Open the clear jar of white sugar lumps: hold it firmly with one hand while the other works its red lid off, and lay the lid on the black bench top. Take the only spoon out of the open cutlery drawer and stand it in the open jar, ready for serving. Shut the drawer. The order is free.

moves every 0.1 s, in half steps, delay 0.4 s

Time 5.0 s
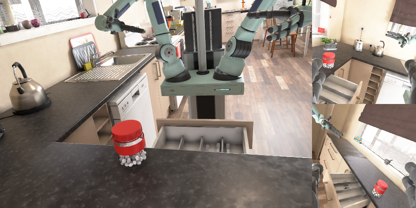C524 R463520536557507418425462445152t500408677i515590678m485590678e495477631 L599529467400507503501472596152t500592677i515409678m485409678e653488545

hold
R501502496502500499500t500504500i500497500m500497500 L495502497t500496500i500504500m500504500
R500504487504502499500t500507500i500493500m500493500 L488504493500498500500t500493500i500508500m500508500
R500508473508504500500t500510500i500490500m500490500 L473510487498496499500t500490500i500510500m500510500
R503514460512508498500t500510500i500490500m500490500 L459516481498496499500i500503500m500503500
R503520441516510497500t500503501i500498501m500498501 L441522472497494497500t500491503i500506502m500506502
R505524425522514498500t500515504i500489503m500489503 L426528464495492497500t500503500i500501500m500501500
R505528411526516496500t500497499i500499499m500499499 L412532457494490495500t500501499i500503499m500503499
R506532400528520496500t500499498 L403536454494488495500t500500498i500502499m500502499
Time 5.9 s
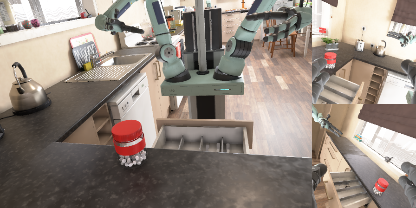C524 R463521532555510417424464445141t500417677i515581679m485581679e495477630 L595531465400507501499473596141t500583677i515419678m485419678e653488544

R505536392530522497500t500497499i500503499m500503499e494498473 L398536451494486495500t500497500i500499500m500499500
R507538391530524497500t500518502i500489502m500489502 L397538449494486495500t500484503i500511502m500511502
R506534396528524496500t500501499i500500499m500500499 L402536452494488495500t500499500i500501500m500501500
R505530405524524497500t500507500i500494500m500494500 L410534456494488495500t500495501i500504501m500504501
R504528417522522498500t500491497i500506498m500506498 L420530461494488495500t500506498i500496499m500496499
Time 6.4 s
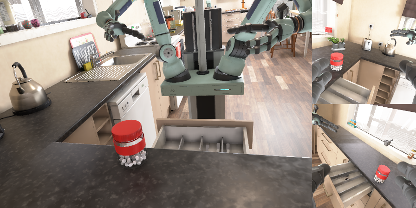C524 R464529510545527415416479449132t500421677i515576679m485576679e494476625 L573539454401510494492477597135t500580677i515422678m485422678e648490538

R504520436516518499500t500494499 L439524470496490495500i500497499m500497499
R503514449513514500500 L454518478497492497500
R504514457510512499500i500502500m500502500 L461514482497494497500
R503514460510512499500 L461516482497494497500
R502512458510512499500 L461516480
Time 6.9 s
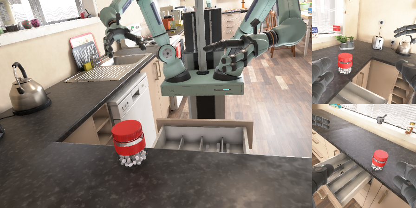C524 R466539483530546417407493463127t500425677i515574678m485574678e482478617 L548549442402514484481482597129t500577677i515425679m485425679e639494526

R503510460508510500500 L463516482498496499500
R503512460508510500500 L463516482498494499500
R503512460508510500500 L463514482498494499500
R503512460508512500500 L464516484498496499500
R503514460508512498500 L466518483497496497500
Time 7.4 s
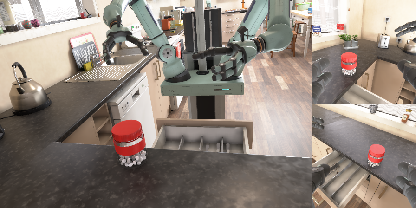C524 R466542473523553418404497471131t500422677i515576678m485576678e472482614 L538553437403515480477485596132t500578677i515423678m485423678e634495522

R504514459510512497500e481514458 L463520482497496497500
R501516456510512499500e483514449 L458522479498494499500
R502516449511514501500e489514443 L456526478498494499500
R505518446511516501500e494516439 L456526478497494497500
R504518444510516499500e497520434 L454528478497494497500
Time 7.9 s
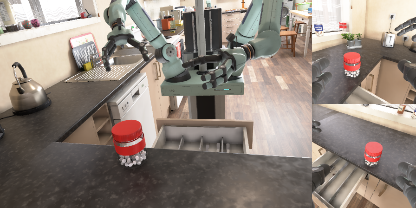C524 R467546462516559421402500480131t500422677i515576678m485576678e462486605 L529557432404517476473488596132t500578677i515423678m485423678e629498517

R503522434512520498500e498526417 L444540475497492497500
R503526420515522500500e504534401 L435548469497490497500
R505530411516526499500e517538389 L432560468496490495500
R505532407516528499500 L434566468494490495500
R506530408515528500500 L439570470494490495500
